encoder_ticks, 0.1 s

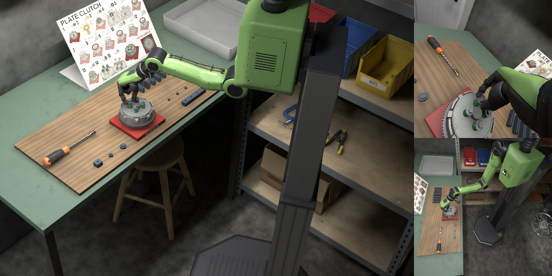R joints 9 3 93 -65 6, 542 -182 976, 0 0 -100, 100 -9 0, 0, tips 5 37 125, 26 56 126, 6 45 76, -10 41 67. Torso joints 928. Base. Camera -66 1321 2317, 15 -71 -69, -97 -24 4
2152,2084,3104,1307,2111,0,5,37,125,26,56,126,6,45,76,-10,41,67,928,0,0,2048

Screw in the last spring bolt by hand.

2153,2084,3102,1308,2111,0,12,39,124,22,54,125,6,45,75,-10,41,67,928,0,0,2048
